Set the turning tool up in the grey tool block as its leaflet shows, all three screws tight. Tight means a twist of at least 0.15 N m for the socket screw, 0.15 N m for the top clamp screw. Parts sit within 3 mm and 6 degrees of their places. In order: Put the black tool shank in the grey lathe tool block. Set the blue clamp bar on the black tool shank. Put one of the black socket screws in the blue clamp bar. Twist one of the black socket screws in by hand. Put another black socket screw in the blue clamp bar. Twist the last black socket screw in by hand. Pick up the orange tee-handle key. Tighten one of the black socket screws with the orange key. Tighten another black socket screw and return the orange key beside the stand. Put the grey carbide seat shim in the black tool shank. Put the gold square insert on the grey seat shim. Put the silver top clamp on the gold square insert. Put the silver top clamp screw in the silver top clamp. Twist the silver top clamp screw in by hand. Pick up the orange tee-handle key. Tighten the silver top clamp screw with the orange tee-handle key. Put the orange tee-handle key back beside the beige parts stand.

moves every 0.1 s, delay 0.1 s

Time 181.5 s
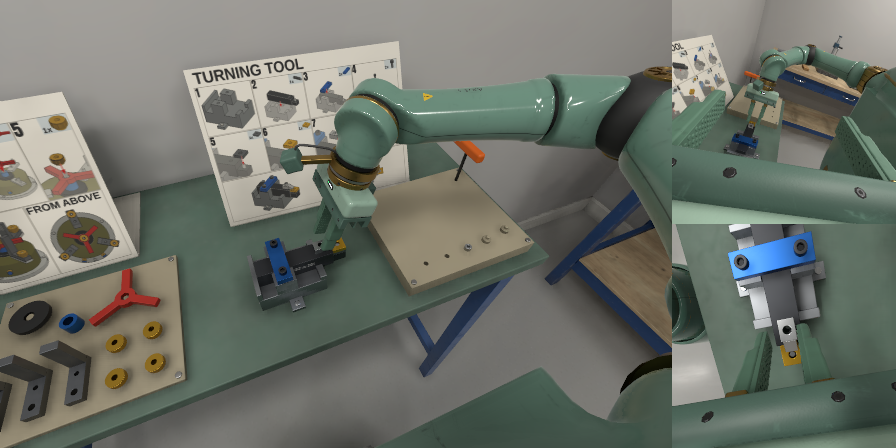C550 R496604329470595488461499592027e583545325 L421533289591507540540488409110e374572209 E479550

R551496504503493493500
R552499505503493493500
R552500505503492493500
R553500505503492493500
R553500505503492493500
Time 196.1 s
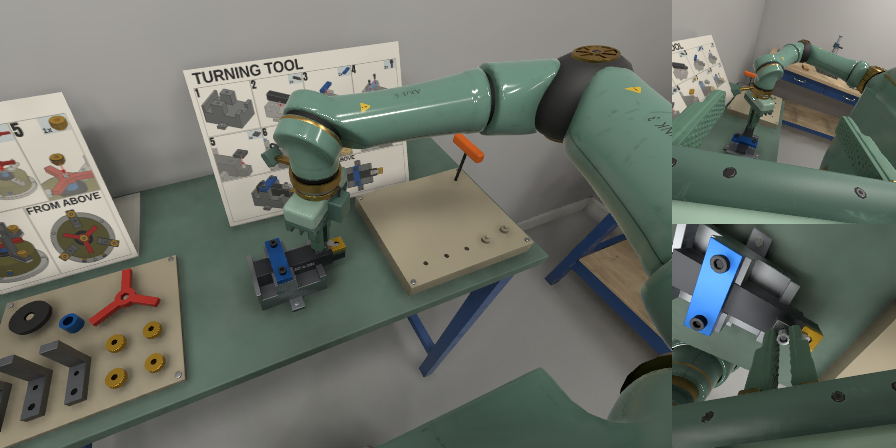C550 R493607329500600500550500586012e566543330 L421533289591507540540488409110e374572209 E479550

R499500502501552500500
R499500502501552501500
R499500502501553501500
R499500502501552500500
R500500502501552500500
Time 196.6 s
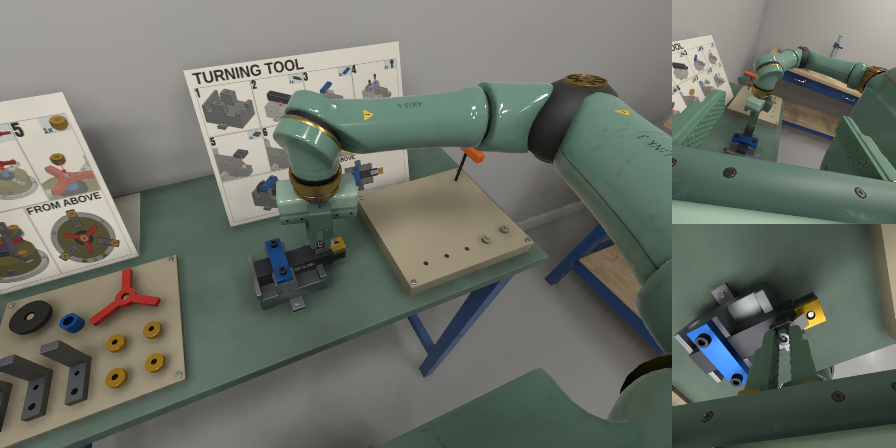C550 R493607329500600500600500505012e566549329 L421533289591507540540488409110e374572209 E479550

R500500502501552500500
R500500502501552500500
R500500502501552501500
R501500502501552501500
R501500502501553500500
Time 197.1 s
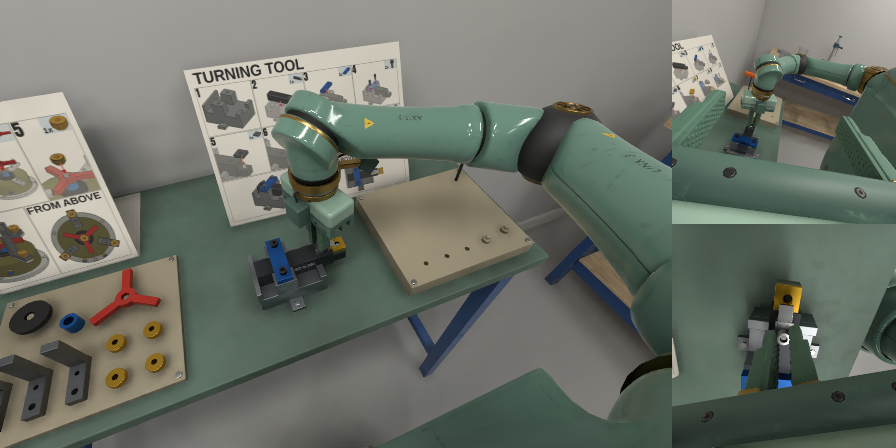C550 R493607329500600500560501420012e566557327 L421533289591507540540488409110e374572209 E479550

R501500502500549500500e499508498
R501500501500530500500
R501500501501511500500
hold
hold
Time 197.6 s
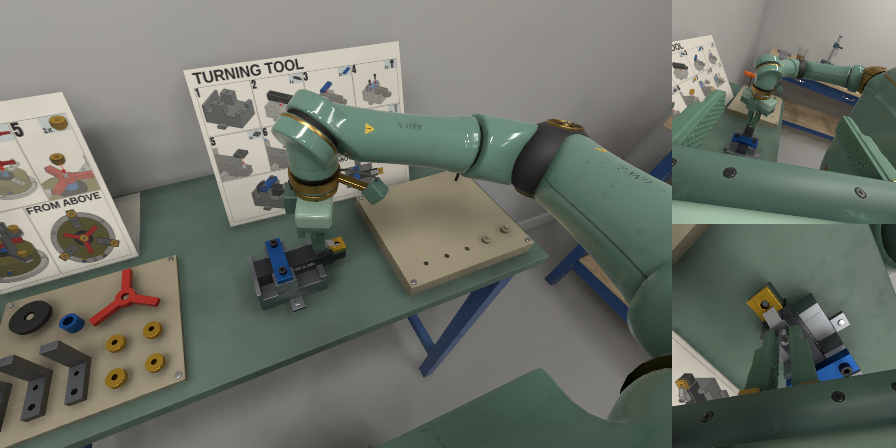C550 R493607329499600501497501400012e566561326 L421533289591507540540488409110e374572209 E479550

R501500501500475500510
R501500501500450500500
R501500501501441499500
R501499500500440499500
R500499499500440500500
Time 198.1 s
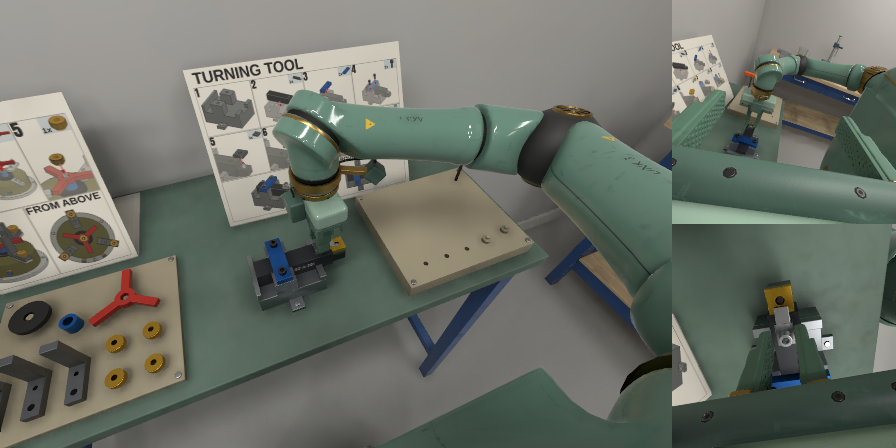C550 R493607330500600501552501415022e566556327 L421533289591507540540488409110e374572209 E479550

R500499500500441500500
R501499500500441500500
R500499500500440500500
R500500499500441500500
R500499499500442500500
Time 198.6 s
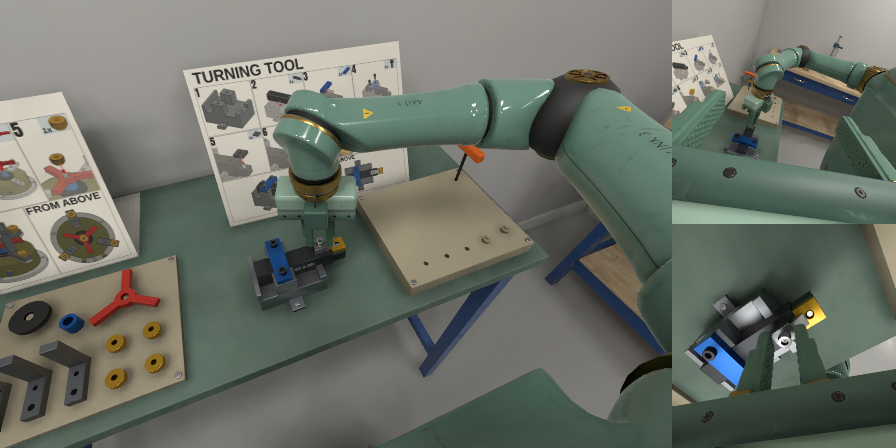C550 R493607330500600501599500512022e566547329 L421533289591507540540488409110e374572209 E479550

R500499500500441500500
R500499500500441500500
R500499500500441500500
R500499499500441500500
R500500499500441499500
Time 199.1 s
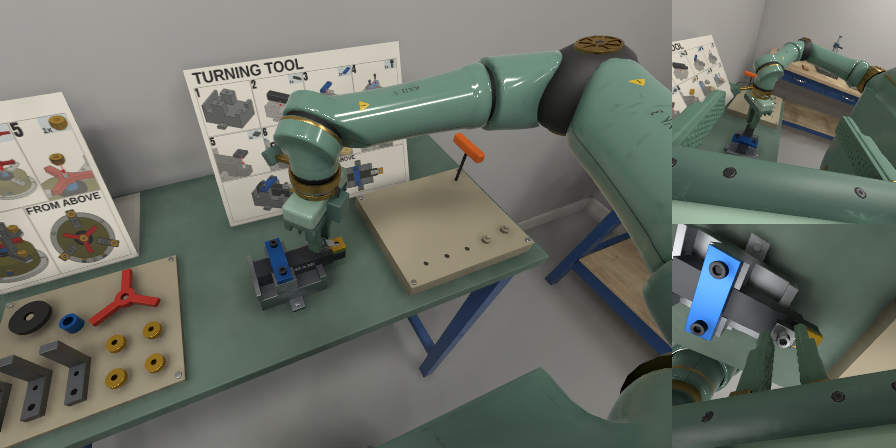C550 R493607330499600501533499594022e565539330 L421533289591507540540488409110e374572209 E479550

R500500500500441499500
R500499500500441500500
R501499499499441500500
R501499499499441500500
R500499500500441500500
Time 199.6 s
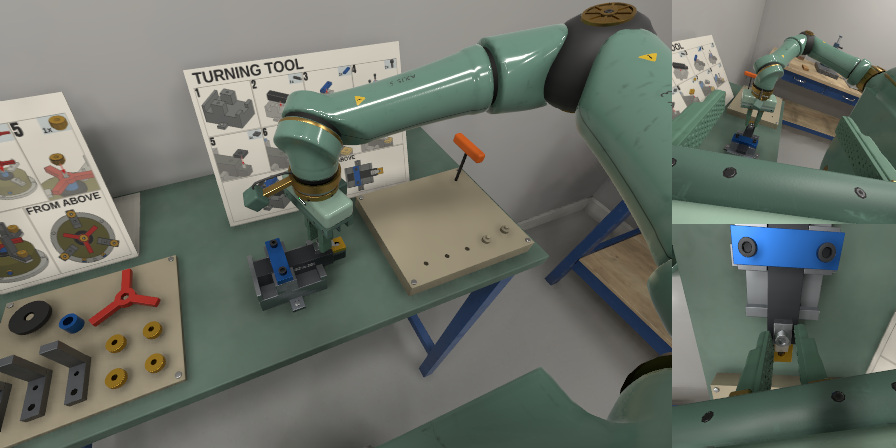C550 R493607330500600501430499571022e564532330 L421533289591507540540488409110e374572209 E479550

R500500500500441500500
R500500500500441500500
R500499500500441500500
R500499500500445500500
R501500499500466499500
